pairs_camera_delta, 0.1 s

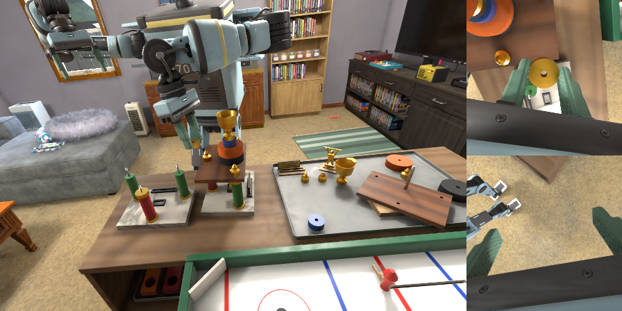R -506 -288 762, 28 90 34, -66 44 -61, 110. L -106 -39 582, 29 86 42, -42 51 -75, 34. Base. Camera 1301, -10 -85 -52

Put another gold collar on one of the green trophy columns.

R: position x=+0 y=+0 z=+0 | L: position x=-40 y=+5 z=+30 rotation rx=-0.3 ry=-3.1 rz=-1.6 grip=-2
